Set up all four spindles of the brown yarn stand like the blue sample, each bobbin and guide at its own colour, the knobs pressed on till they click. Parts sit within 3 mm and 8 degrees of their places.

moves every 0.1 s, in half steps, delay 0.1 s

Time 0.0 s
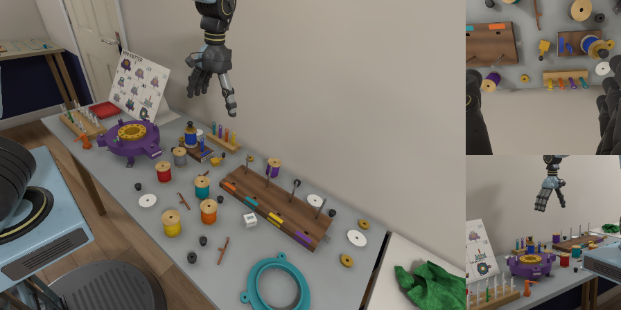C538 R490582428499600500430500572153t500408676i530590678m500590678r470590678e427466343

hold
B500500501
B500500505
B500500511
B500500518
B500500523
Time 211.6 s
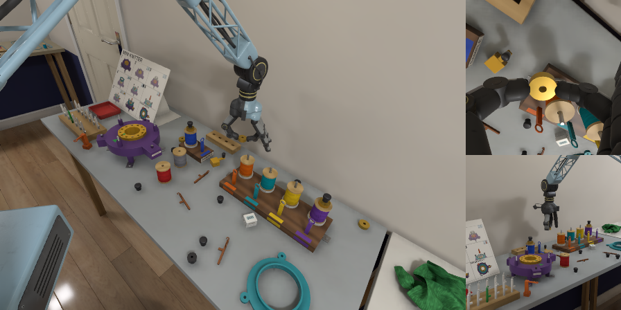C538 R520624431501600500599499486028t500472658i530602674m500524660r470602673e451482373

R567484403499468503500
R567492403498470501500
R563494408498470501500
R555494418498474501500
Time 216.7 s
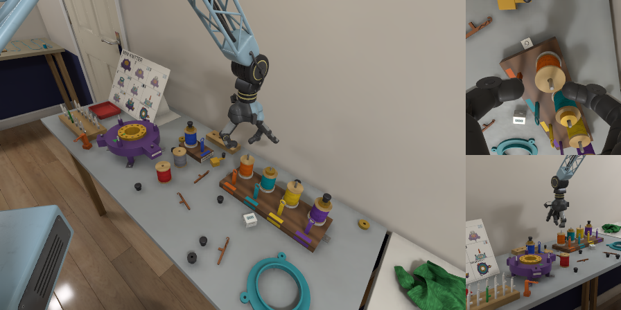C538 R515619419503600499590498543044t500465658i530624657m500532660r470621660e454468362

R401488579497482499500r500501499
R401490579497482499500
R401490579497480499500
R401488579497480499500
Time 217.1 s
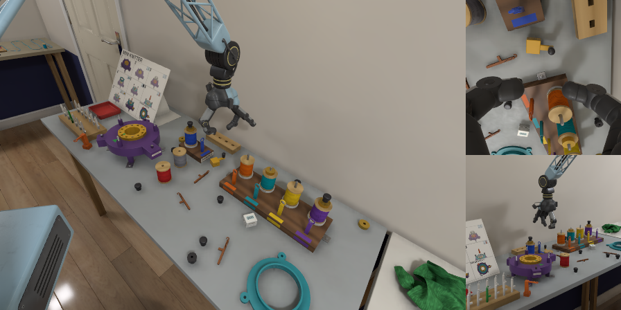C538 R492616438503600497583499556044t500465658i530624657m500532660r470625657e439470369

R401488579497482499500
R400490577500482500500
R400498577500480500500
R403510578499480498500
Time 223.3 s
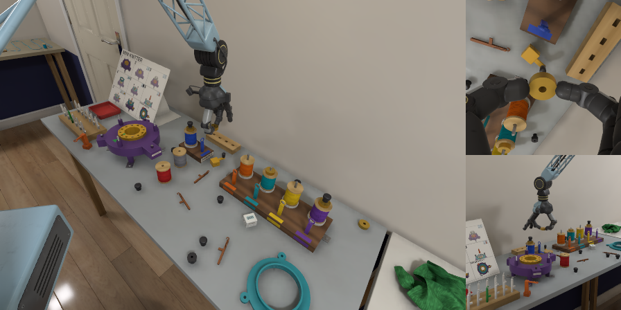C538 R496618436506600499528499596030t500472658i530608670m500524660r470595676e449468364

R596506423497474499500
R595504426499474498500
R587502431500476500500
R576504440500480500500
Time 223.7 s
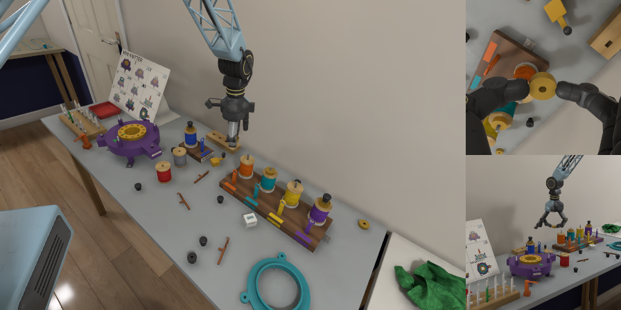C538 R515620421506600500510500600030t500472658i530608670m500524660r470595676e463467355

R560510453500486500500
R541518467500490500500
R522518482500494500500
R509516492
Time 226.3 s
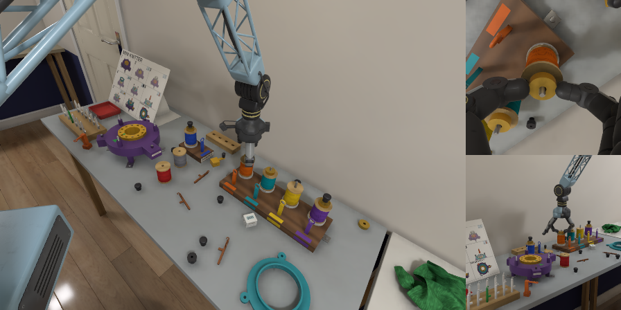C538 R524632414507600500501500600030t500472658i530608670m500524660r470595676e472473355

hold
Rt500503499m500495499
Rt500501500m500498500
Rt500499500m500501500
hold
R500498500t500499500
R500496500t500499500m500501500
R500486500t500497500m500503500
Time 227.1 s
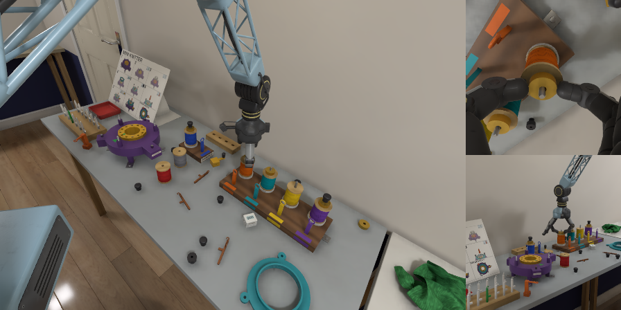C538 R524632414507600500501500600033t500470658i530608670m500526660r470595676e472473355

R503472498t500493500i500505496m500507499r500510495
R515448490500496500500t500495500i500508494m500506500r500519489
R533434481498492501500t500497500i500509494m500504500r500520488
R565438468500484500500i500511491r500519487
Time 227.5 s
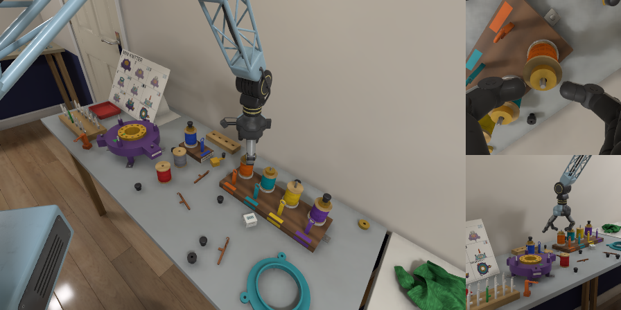C538 R526625413507600500499500600043t500465658i530613666m500532660r470607670e472468351

R591456457501478502500i500509492r500513491
R609482448501474502500i500505496r500508494
R614500445500474500500i500503497r500504496
R611514444500472500500i500505496
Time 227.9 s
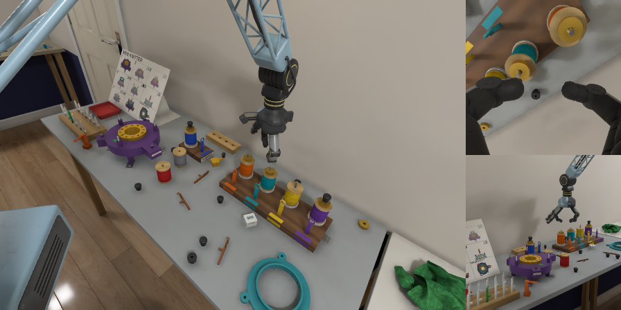C538 R542617405506600501485499599044t500465658i530619662m500532660r470623658e480467342

R611514447500472500500i500504496r500504496
R613516443500472500500r500505496
R611514447500472500500
R612514446500474500500r500504496
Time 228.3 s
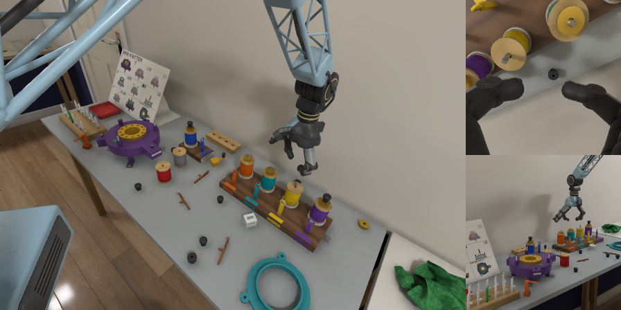C538 R567621393505600502464500593044t500465658i530624657m500532660r470622659e499477331

R612514446502474499500r500501499
R612516446502472499500
R612516446502472499500
R612516446500472500500
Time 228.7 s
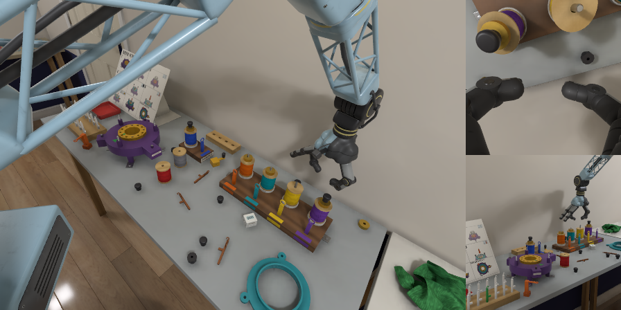C538 R590624382504600504446499584044t500465658i530625657m500532660r470625657e513488321

R611518447502474499500
R607528449501474497500
R599540451501476497500
R578558463499480498500
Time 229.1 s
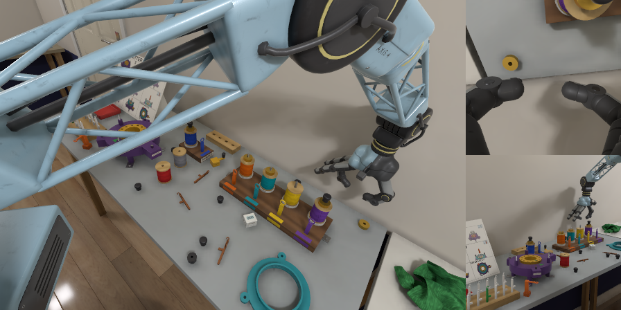C538 R610627372503600505433498574044t500465658i530625657m500532660r470625657e522501315

R558566473500486500500
R533564484501492497500
R518554491501496497500
R505538497
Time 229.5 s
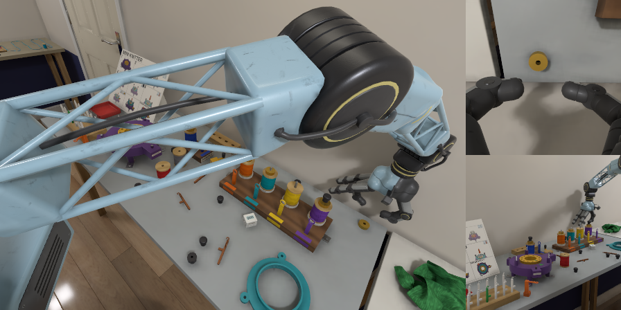C538 R623640366502600505425498566044t500465658i530625657m500532660r470624657e529519312

R501524502
R499512503
R498502501
hold
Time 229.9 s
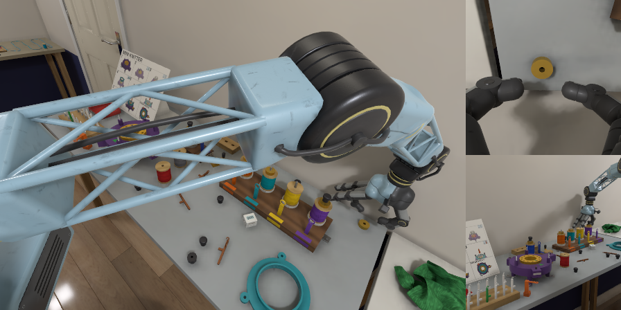C538 R624646365503600505424499565044t500465658i530625657m500532660r470624657e530524313

hold
hold
R500504500
R500512500
R500524500
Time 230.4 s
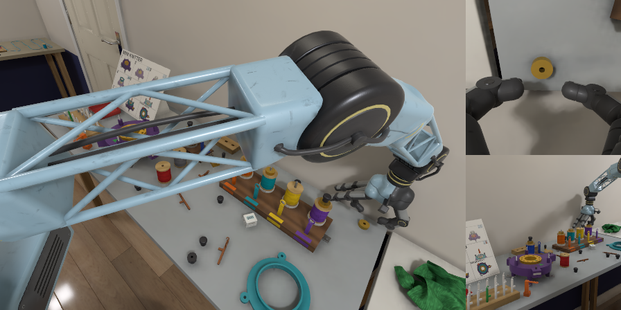C538 R624646365503600505424499565044t500465658i530625657m500532660r470624657e530525313

R501534502502500499500
R501538502
R503536501
R500530500
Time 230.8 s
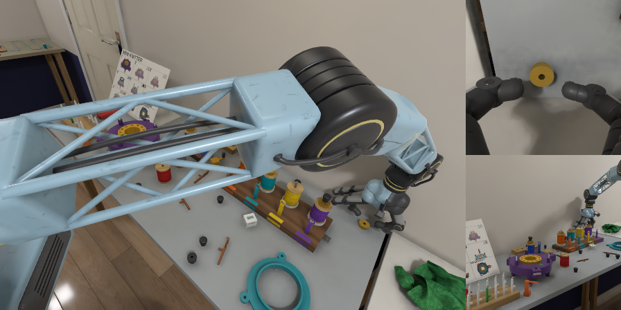C538 R624652366503600506424498565044t500465658i530625657m500532660r470624657e531529313

R499528498
R500516500
R500510500
hold
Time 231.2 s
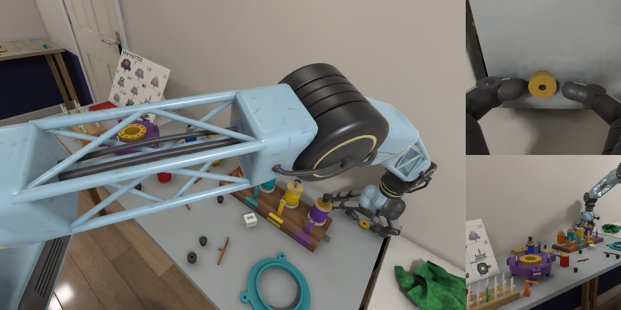C538 R624658366503600506424499565044t500465658i530625657m500532660r470624657e531533314

hold
hold
R499500498t500503500m500498500
R499502498t500507500m500495500
R499502498500498500500
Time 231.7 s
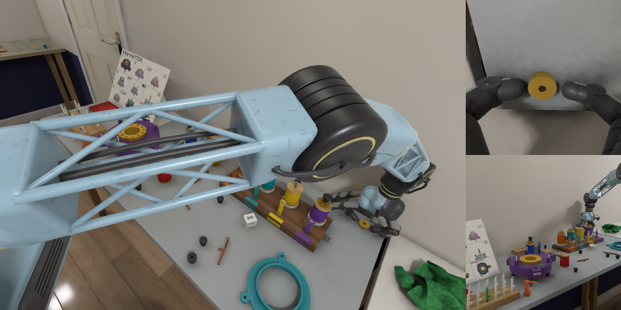C538 R624658366503600506424499565042t500466658i530625657m500531660r470624657e531533314

Rm500495500
Rt500503500m500495500
Rt500503500m500495500
Rm500495500
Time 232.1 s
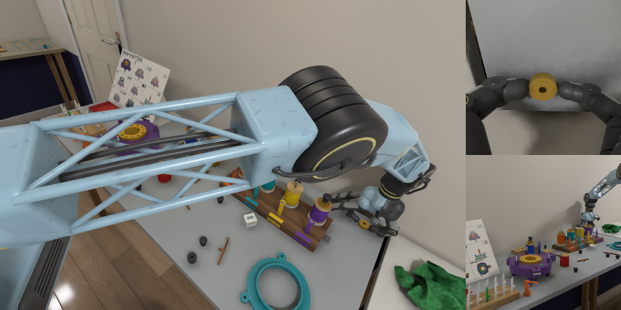C538 R624658365503600506424499565031t500471658i530625657m500525660r470624657e531533314

Rt500499500m500499500
Rt500500499i500497503m500497498r500497502
Rt500502498i500493506m500495497r500493506
Ri500493506r500493506
Rt500504499i500492506m500494498r500492506
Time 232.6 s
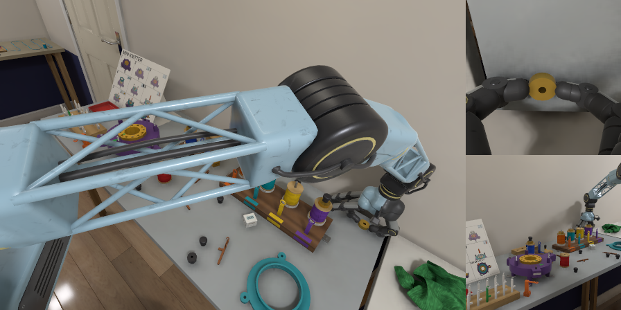C538 R624658365503600506424499565029t500472657i530622659m500524659r470622659e531533314

R500498500i500492506r500492506
R500488500r500492506
R499472498499502498500t500504499i500492506r500492505
R491444501499504498500i500492505m500494498r500492505
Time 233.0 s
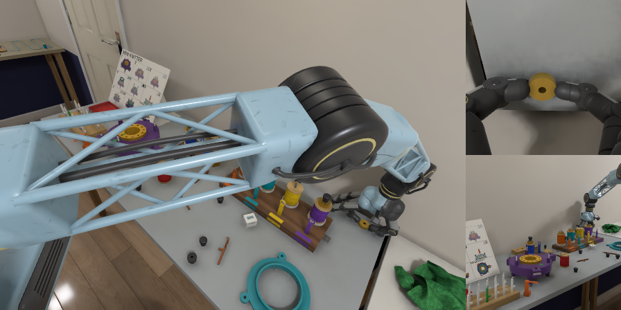C538 R624657365503600506424498565028t500472657i530615665m500523659r470612667e531531313

R480418506499508498500i500492505r500492505e490420492
R461402510500516500500i500492505r500492505e479394489
R441402516500526500500i500492505r500493504e467380497
R420410522498536501500i500492505r500496502
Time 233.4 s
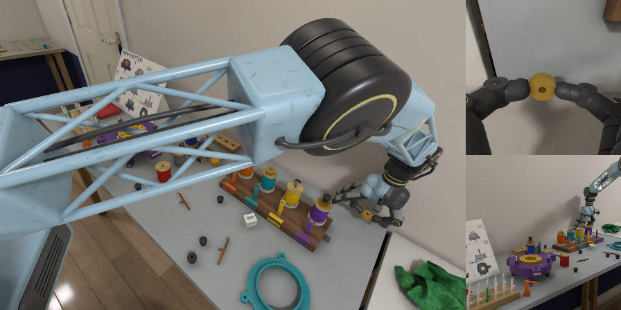C538 R620644366504600505428499569027t500473657i530607670m500523660r470603673e529518312

R404420528498542501500i500491504
R396432526498546501500r500498501
R392438528501548502500
R389440527499548503500i500498501
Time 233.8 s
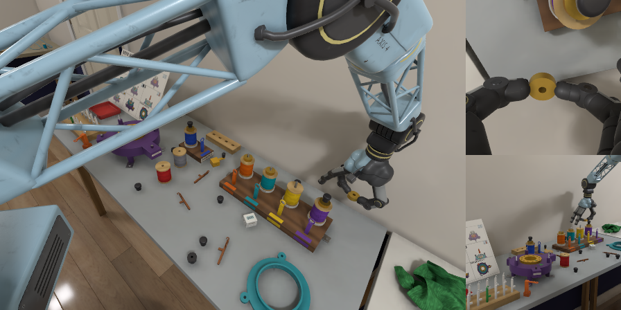C538 R599626372506600503454500589027t500473658i530596675m500523660r470599675e514487317

R391442529499548503500
R389446530498548501500
R389458530498548501500
R399486528499544503500
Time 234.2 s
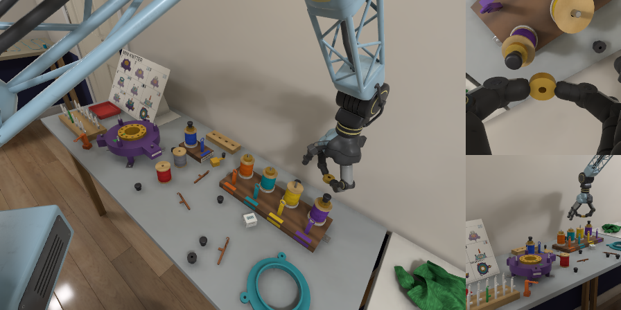C538 R577614377507600501487500599027t500473658i530595676m500523660r470598676e497470325

R418520523499536503500
R449544513499524503500
R474550507498512501500
R491540501
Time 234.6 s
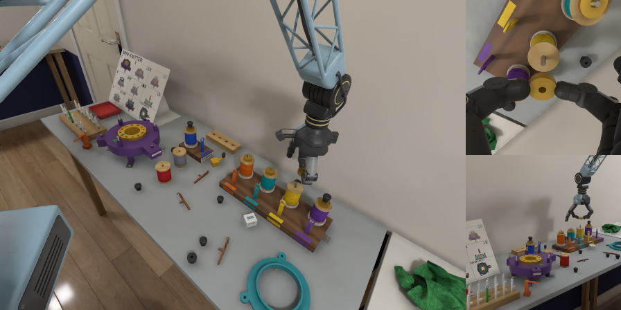C538 R563619381507600500509500600027t500473658i530595676m500523660r470598676e491469332

R497528499
R500512500
hold
hold
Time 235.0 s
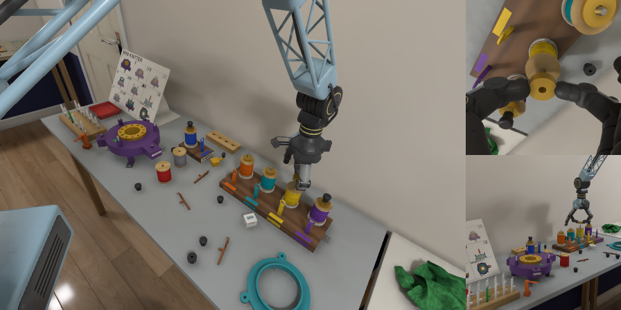C538 R562624381507600499510500600027t500473658i530595676m500523660r470598676e493471333

hold
R500500500
R500504500
R500508500
R500510500
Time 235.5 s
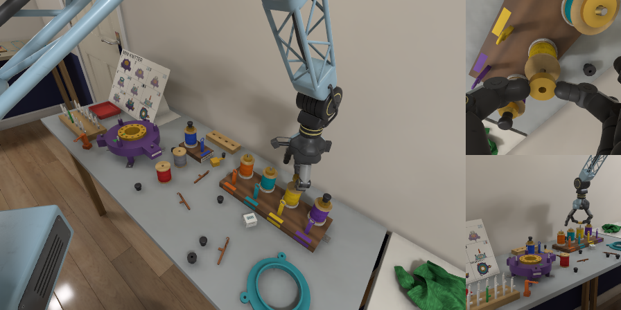C538 R562625382507600499510500600027t500473658i530595676m500523660r470598676e493471333

R500512500
R499512498
R499512498
R500510500
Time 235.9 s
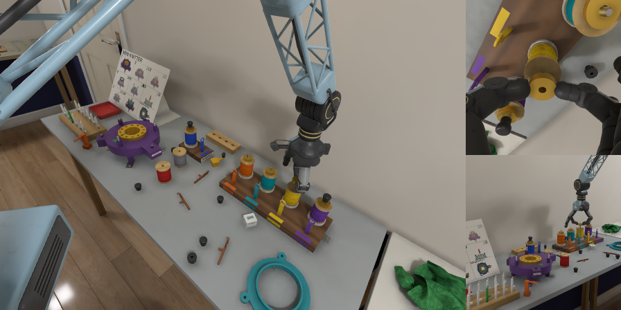C538 R562627381507600499510500600027t500473658i530595676m500523660r470598676e494473334

R500510500
R500510500
R500510500
R500510500
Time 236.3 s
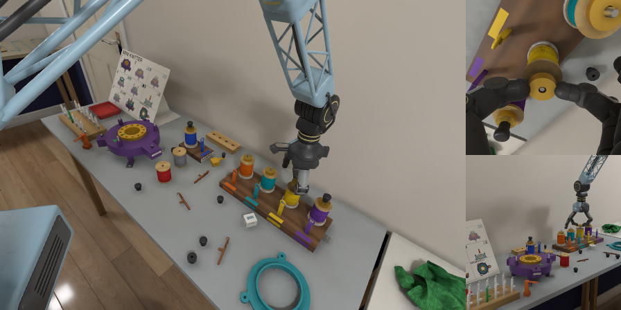C538 R562629381507600499510500600027t500473658i530595676m500523660r470598676e494474335

R500510500
R500510500
R500510500
R499510498
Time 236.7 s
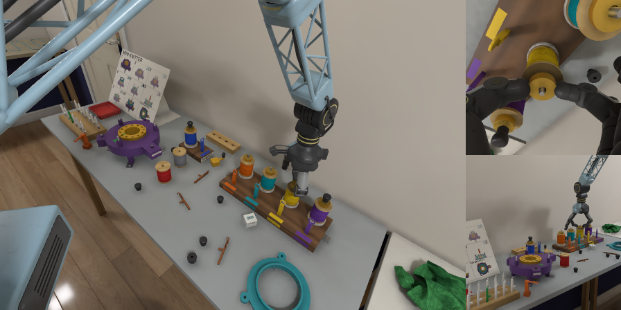C538 R562631382507600499510500600027t500473658i530595676m500523660r470598676e495475335

R499508498
R500504500
hold
hold
Rt500503499m500495498
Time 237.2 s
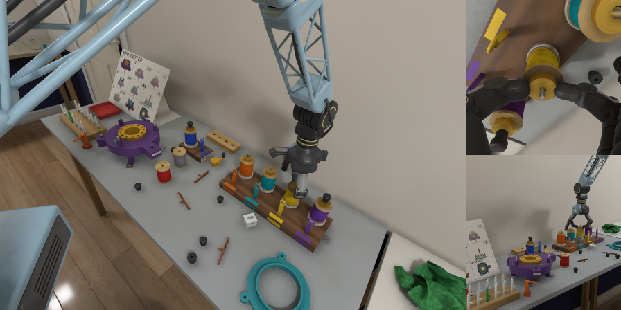C538 R562633381507600499510500600027t500473657i530595676m500523659r470598676e496476336

Rt500501500m500498500
R500500500t500499500m500501500
hold
Rt500499500m500501500
R497498499t500499500m500501500
R497490499t500497500m500503500
R500482500t500492501i500509496m500508500r500508496
R500464500t500493500i500517491r500516491
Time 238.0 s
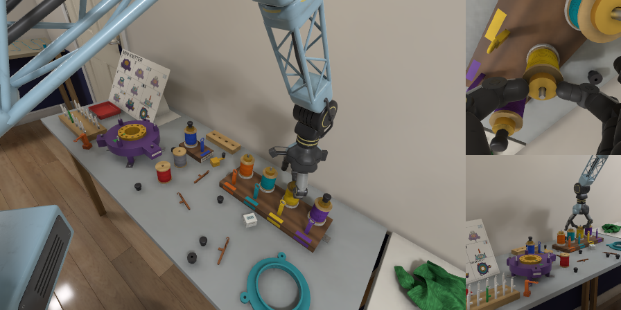C538 R562632381507600499510500600031t500471657i530595676m500525660r470598676e495476335

R500452500t500496500i500517490r500520487
R500442500i500516489r500515489
R499442498i500515489r500509492
R499450498r500509492
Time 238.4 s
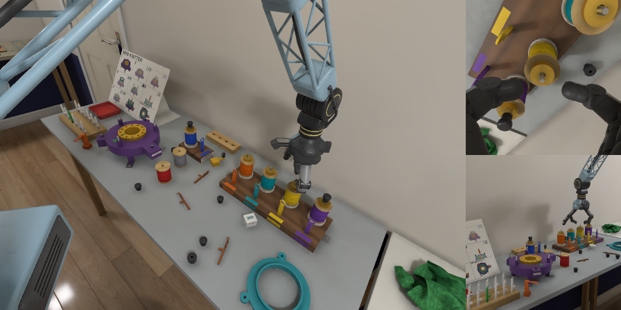C538 R562622381507600499510500600044t500465657i530614665m500532660r470615665e491469332

R500460500i500507494r500508493
R498474501i500503497
R500484500r500507494
hold
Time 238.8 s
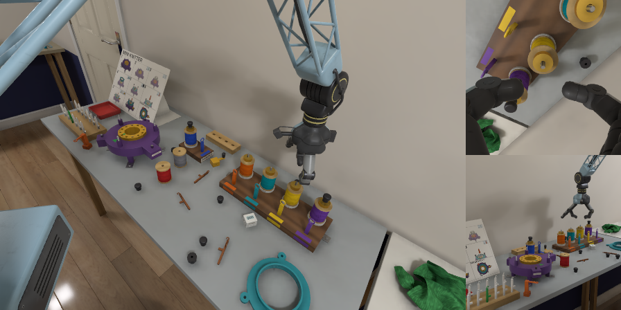C538 R562615381507600499510500600045t500465657i530623658m500532660r470619662e489466331

R500498500
hold
Rr500502498
Rt500500501m500500501
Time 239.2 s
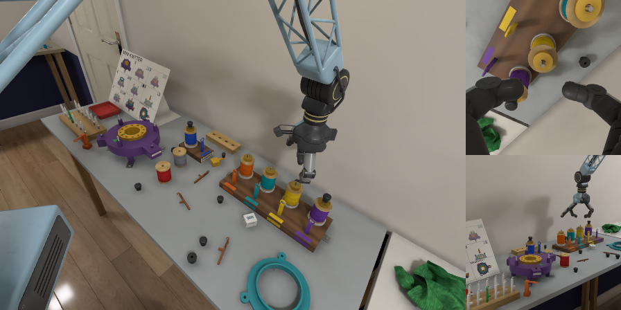C538 R562614381507600499510500600045t500465657i530624657m500532660r470623658e489466330

Rt500494508m500507507r500502498
Rt500479517m500525517
Rt500458519m500544518r500503497
Rt500451512m500549511
Rt500462503m500533502
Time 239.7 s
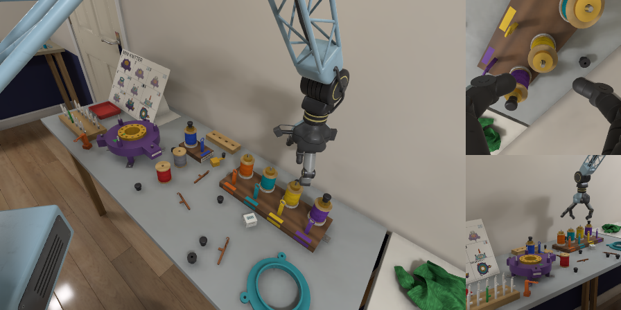C538 R562614381507600499510500600105t500438677i530624657m500566679r470622659e489466330

Rt500478497m500516498
Rt500492498
hold
Rt500501500m500498500r500503497
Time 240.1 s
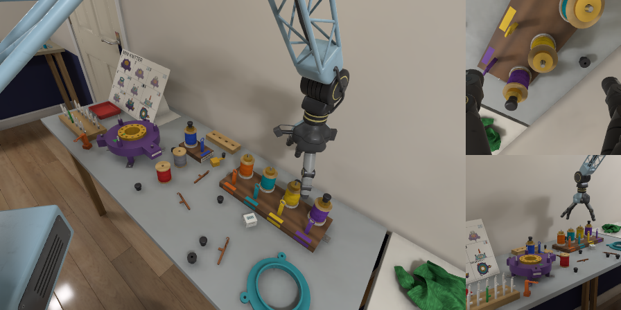C538 R562614381507600499510500600153t500408676i530624657m500590678r470622659e489466330

R496492498t500505500m500494500
R490488495501498502500t500508500m500491500
R473492484501494502500t500510499m500490500r500503497
R458504475501490502500t500510499m500490500
